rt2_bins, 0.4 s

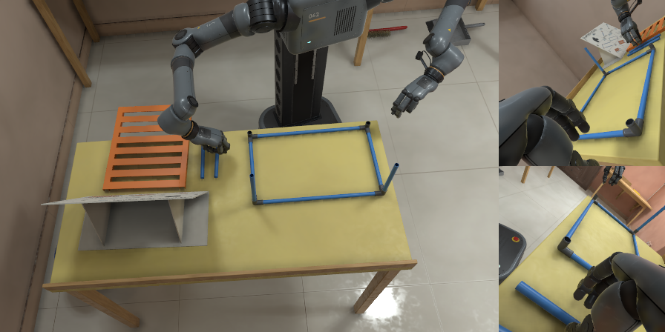R 324 -492 828, 1 1 -100, 32 95 1, 29, tips 17 24 124, 26 70 125, 6 69 124, -13 40 67. L 425 146 881, 18 -38 -91, -38 82 -42, 35, tips 17 -21 123, 26 -72 124, 6 -72 125, -13 -40 67. Base. Camera 1135 -541 2051, -50 10 -86, 30 95 -6

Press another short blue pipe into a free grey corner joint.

0 131 129 106 128 128 128 179 128 128 128 128 128 128 128 128 128 128 128 128 128 128 128 128 128 128 163 128 128 128 128 128 128 128 128 128 128 128 128 128 128 128
